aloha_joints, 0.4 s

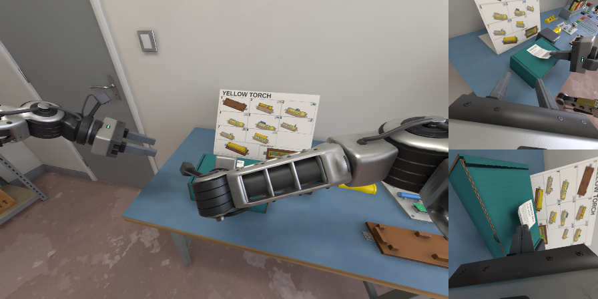R joints 93 -1 -105 108 -143 94 22, 446 80 921, 82 3 -57, 57 2 82, 0. L joints 19 104 -28 114 -29 39 -67, 426 309 996, 50 -67 -54, -80 -60 0, 52. Torso joints 352. Base. Camera 125 20 1241, 79 19 -58, 23 -97 0
[0.338, 1.808, -0.488, 1.984, -0.514, 0.677, -1.162, 0.47, 1.632, -0.026, -1.832, 1.880, -2.497, 1.643, 0.393, 0.00, 0.352, 0.000, 0.000, 0.000]

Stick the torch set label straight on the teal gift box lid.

[0.335, 1.800, -0.499, 1.984, -0.517, 0.669, -1.172, 0.47, 1.604, -0.035, -1.873, 1.871, -2.527, 1.630, 0.420, 0.00, 0.357, 0.000, 0.000, 0.000]
